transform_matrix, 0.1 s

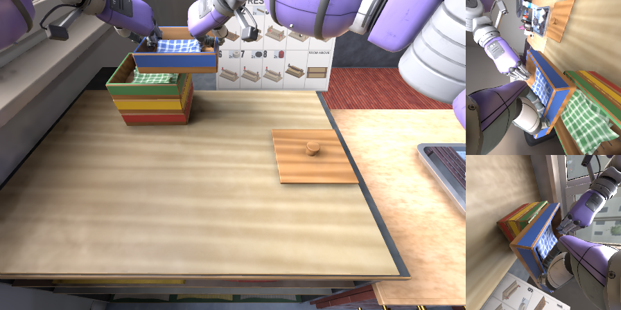R 739 45 228, 70 -18 -70, 12 98 -13, 2, tips 13 37 124, 18 54 125, 6 54 125, -10 43 56. L 736 219 230, 69 17 -70, -12 99 12, 2, tips 15 -38 124, 19 -55 125, 6 -56 125, -11 -43 56. Base. Head 0 50. Camera 197 0 434, 64 0 -77, 0 -100 0
right matrix: -0.707 0.122 0.697 0.739 -0.003 0.984 -0.176 0.045 -0.708 -0.126 -0.695 0.228; gripper: 0.002; thumb: 0.013 0.037 0.124; index: 0.018 0.054 0.125; middle: 0.006 0.054 0.125; ring: -0.010 0.043 0.056
left matrix: -0.712 -0.117 0.693 0.736 0.001 0.986 0.168 0.219 -0.702 0.121 -0.701 0.230; gripper: 0.002; thumb: 0.015 -0.038 0.124; index: 0.019 -0.055 0.125; middle: 0.006 -0.056 0.125; ring: -0.011 -0.043 0.056
base: 0.000 0.000 0.000
head: 0.002 0.872

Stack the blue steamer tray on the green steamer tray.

right matrix: -0.705 0.124 0.699 0.743 -0.004 0.984 -0.179 0.075 -0.709 -0.128 -0.693 0.228; gripper: 0.000; thumb: 0.017 0.070 0.107; index: 0.020 0.036 0.116; middle: 0.005 0.042 0.118; ring: -0.010 0.042 0.057
left matrix: -0.711 -0.120 0.693 0.740 0.002 0.985 0.172 0.250 -0.703 0.124 -0.700 0.230; gripper: 0.000; thumb: 0.014 -0.069 0.108; index: 0.020 -0.036 0.117; middle: 0.005 -0.042 0.117
